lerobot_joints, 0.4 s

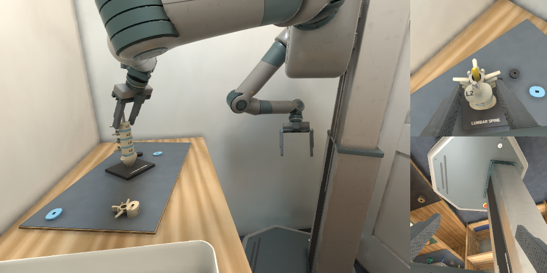R joints 44 -13 147 130 -44 -99 -56, 45 -220 767, -10 52 -85, -99 0 12, 128. L joints 70 54 -85 111 -132 63 55, 680 276 1003, 54 -10 -84, -18 -98 0, 58. Torso joints 845. Base. Camera 111 863 1192, 36 -88 -31, -93 -37 -2
{"right_j1.pos": 43.6, "right_j2.pos": -12.7, "right_j3.pos": 146.6, "right_j4.pos": 130.1, "right_j5.pos": -43.7, "right_j6.pos": -99.3, "right_j7.pos": -56.1, "right_grip.pos": 100, "left_j1.pos": 69.9, "left_j2.pos": 53.7, "left_j3.pos": -84.9, "left_j4.pos": 111.2, "left_j5.pos": -132.0, "left_j6.pos": 62.8, "left_j7.pos": 55.3, "left_grip.pos": 45, "t1.pos": 844.9, "forward.pos": 0.0, "left.pos": 0.0, "turn_left.pos": 0.0}

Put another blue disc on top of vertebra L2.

{"right_j1.pos": 43.6, "right_j2.pos": -12.7, "right_j3.pos": 146.7, "right_j4.pos": 130.1, "right_j5.pos": -43.7, "right_j6.pos": -99.3, "right_j7.pos": -56.2, "right_grip.pos": 100, "left_j1.pos": 68.1, "left_j2.pos": 57.7, "left_j3.pos": -84.4, "left_j4.pos": 116.6, "left_j5.pos": -134.3, "left_j6.pos": 64.1, "left_j7.pos": 58.9, "left_grip.pos": 45, "t1.pos": 844.9, "forward.pos": 0.0, "left.pos": -0.1, "turn_left.pos": 0.0}
